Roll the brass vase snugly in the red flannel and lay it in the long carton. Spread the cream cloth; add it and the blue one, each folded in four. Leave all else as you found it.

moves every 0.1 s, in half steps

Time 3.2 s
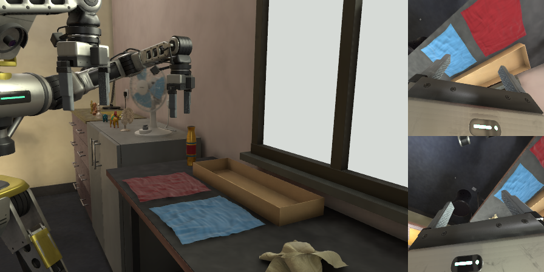C510 R436516429500600500533500595110e388474379 L480532523500600500532500595110e428490575

B505500456
B504500466
R501500502 L499498502 B503500476
B502500487
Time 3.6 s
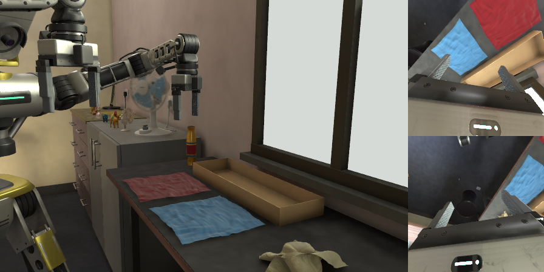C510 R432516421500600500541500591110e379474374 L485532511500600500540500591110e440490565

B504500496
L499500502 B514500500
R502500501 B529500501
R506502498 B543500500
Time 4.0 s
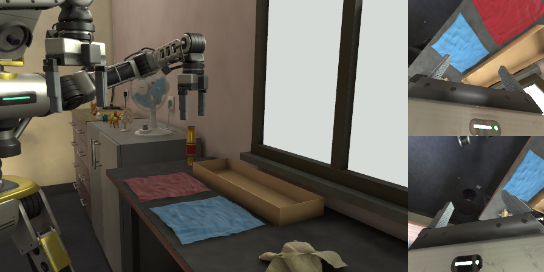C510 R439516418500600500541500591110e384474372 L492531507500600500541500591110e446490563

B553500500
B558500500
B558500500
B553500500
